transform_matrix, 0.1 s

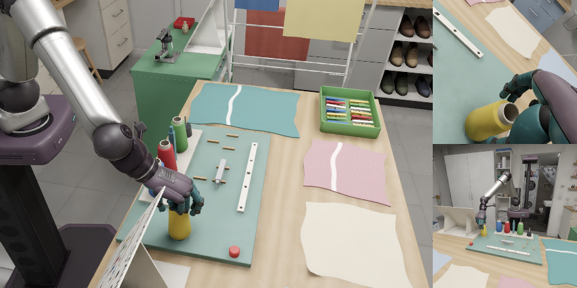R 529 -294 994, 0 0 -100, 100 -4 0, 58, tips 15 10 124, 24 83 125, 7 83 126, -10 40 66, -21 39 59. Base. Camera 621 -857 1637, 0 78 -62, 100 1 1
matrix: 0.038 0.999 -0.001 0.529 0.999 -0.038 0.002 -0.294 0.002 -0.001 -1.000 0.994; gripper: 0.058; thumb: 0.015 0.010 0.124; index: 0.024 0.083 0.125; middle: 0.007 0.083 0.126; ring: -0.010 0.040 0.066; little: -0.021 0.039 0.059
base: 0.000 0.000 0.000

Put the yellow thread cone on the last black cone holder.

matrix: 0.038 0.999 0.000 0.529 0.999 -0.038 0.002 -0.293 0.002 0.000 -1.000 0.994; gripper: 0.050; thumb: 0.015 0.016 0.124; index: 0.024 0.077 0.125; middle: 0.007 0.077 0.126
